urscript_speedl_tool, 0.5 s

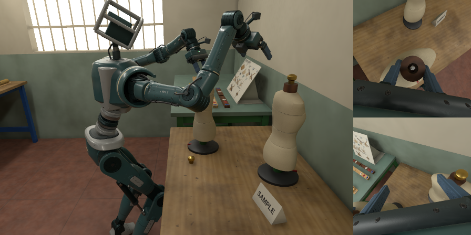R 317 136 1018, 59 64 48, 63 0 -78, 110. L 128 246 1200, 35 86 -37, -72 -1 -70, 48. Base. Camera 651, -1 37 93, 100 2 0

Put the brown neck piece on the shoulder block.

speedl(in_tool([0.000, 0.000, 0.000, 0.00, 0.00, 0.00]), a=5) # right
rq_move(0) # right
speedl(in_tool([0.000, 0.000, 0.000, 0.00, 0.00, 0.01]), a=5) # left
rq_move(79) # left
set_base([0.000, 0.000, 0.000])
